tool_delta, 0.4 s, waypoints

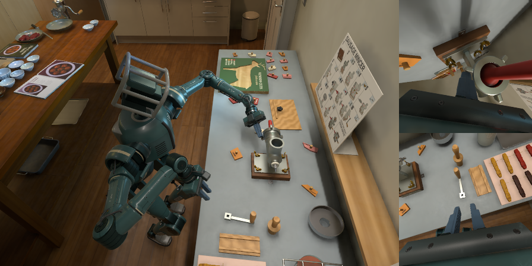R -14 891 509, 48 87 -11, -22 0 -98, 23. L 272 999 914, 22 38 -90, 76 -64 -8, 0. Base. Camera 1118, -4 73 69, 100 5 0

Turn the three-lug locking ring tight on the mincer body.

R500500499500500500500 L484553464500500500501
